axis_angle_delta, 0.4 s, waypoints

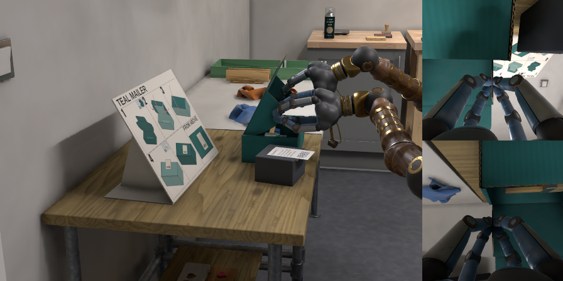R 752 -311 149, 88 -3 -47, 36 67 64, 3, tips 0 -11 179, 11 1 178, 1 12 178, -10 0 178. L 745 -83 149, 99 4 -16, -15 68 -72, 2, tips 0 11 178, 11 -1 178, 1 -11 178, -10 0 177. Base. Camera 556 1637 600, 21 -93 -29, -98 -22 -2

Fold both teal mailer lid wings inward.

right position: -0.7 -0.3 -1.2; rotation: -0.30 -0.84 0.46 7.0; gripper: 0.0; thumb: 0.0 2.3 -1.6; index: -3.2 -0.2 -2.4; middle: -0.1 -3.1 -2.3; ring: 3.0 0.0 -2.2
left position: -0.7 0.4 -1.3; rotation: 0.28 -0.85 -0.44 7.4; gripper: 0.0; thumb: 0.0 -2.2 -1.5; index: -3.0 0.4 -2.2; middle: -0.1 3.2 -2.4; ring: 2.9 -0.2 -2.2
base: 0.0 0.0 0.0
